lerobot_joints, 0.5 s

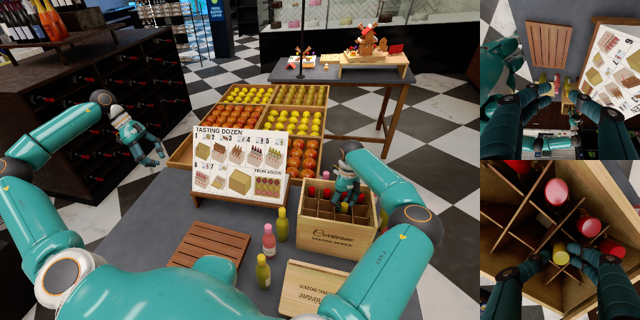R joints 88 55 -78 64 94 -87 72, 578 -306 192, -1 -5 -100, 71 -70 2, 26, tips 0 -22 146, 12 19 146, -12 22 147. L joints 114 91 -90 87 -42 89 23, 435 316 426, 1 -49 -87, 100 1 1, 26, tips 0 22 146, 12 -21 147, -12 -21 147. Torso joints 485. Base. Camera -84 -209 902, 73 31 -61, 31 -94 -11
{"right_j1.pos": 88.3, "right_j2.pos": 54.8, "right_j3.pos": -78.0, "right_j4.pos": 63.8, "right_j5.pos": 94.0, "right_j6.pos": -86.8, "right_j7.pos": 71.6, "right_grip.pos": 20, "right_thumb_x.pos": 0.0, "right_thumb_y.pos": -22.1, "right_thumb_z.pos": 145.8, "right_index_x.pos": 11.5, "right_index_y.pos": 19.0, "right_index_z.pos": 146.4, "right_middle_x.pos": -11.5, "right_middle_y.pos": 22.0, "right_middle_z.pos": 147.1, "left_j1.pos": 114.2, "left_j2.pos": 90.8, "left_j3.pos": -90.4, "left_j4.pos": 87.5, "left_j5.pos": -41.9, "left_j6.pos": 88.9, "left_j7.pos": 23.3, "left_grip.pos": 20, "left_thumb_x.pos": 0.0, "left_thumb_y.pos": 21.8, "left_thumb_z.pos": 145.7, "left_index_x.pos": 11.5, "left_index_y.pos": -20.9, "left_index_z.pos": 146.7, "left_middle_x.pos": -11.5, "left_middle_y.pos": -20.9, "left_middle_z.pos": 146.7, "t1.pos": 484.8, "forward.pos": 0.0, "left.pos": 0.0, "turn_left.pos": 0.0}

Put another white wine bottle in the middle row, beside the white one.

{"right_j1.pos": 92.4, "right_j2.pos": 60.1, "right_j3.pos": -75.5, "right_j4.pos": 79.3, "right_j5.pos": 96.4, "right_j6.pos": -91.7, "right_j7.pos": 83.3, "right_grip.pos": 20, "right_thumb_x.pos": 0.0, "right_thumb_y.pos": -21.9, "right_thumb_z.pos": 145.8, "right_index_x.pos": 11.5, "right_index_y.pos": 20.5, "right_index_z.pos": 146.4, "right_middle_x.pos": -11.5, "right_middle_y.pos": 21.0, "right_middle_z.pos": 146.1, "left_j1.pos": 114.2, "left_j2.pos": 90.8, "left_j3.pos": -90.4, "left_j4.pos": 87.5, "left_j5.pos": -41.9, "left_j6.pos": 89.0, "left_j7.pos": 23.3, "left_grip.pos": 21, "left_thumb_x.pos": 0.0, "left_thumb_y.pos": 21.7, "left_thumb_z.pos": 145.8, "left_index_x.pos": 11.5, "left_index_y.pos": -21.3, "left_index_z.pos": 146.9, "left_middle_x.pos": -11.5, "left_middle_y.pos": -21.3, "left_middle_z.pos": 146.8, "t1.pos": 484.8, "forward.pos": -0.1, "left.pos": -0.1, "turn_left.pos": 0.0}
